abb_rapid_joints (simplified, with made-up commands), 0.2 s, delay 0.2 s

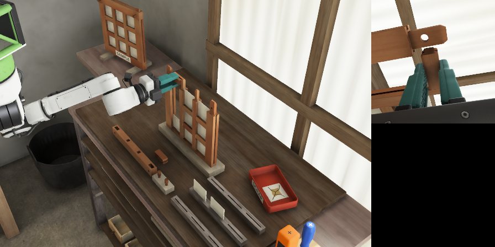R joints -60 47 89 119 5 -34 39, 906 -137 1136, 92 -40 0, 0 0 100, 21. Torso joints 547. Base. Camera -140 -813 1980, 66 39 -64, 51 -86 0
MoveAbsJ [-60.4,47.2,88.9,119.3,5.3,-33.7,38.6], v10, fine, tool0;
g_MoveTo 21.0;
Set_torso [546.8];
Set_base [0.0,0.0,0.0];

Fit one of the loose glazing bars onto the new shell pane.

MoveAbsJ [-62.1,43.7,91.6,116.4,9.1,-29.5,38.4], v100, fine, tool0;
g_MoveTo 17.4;
Set_base [-0.1,0.1,0.0];
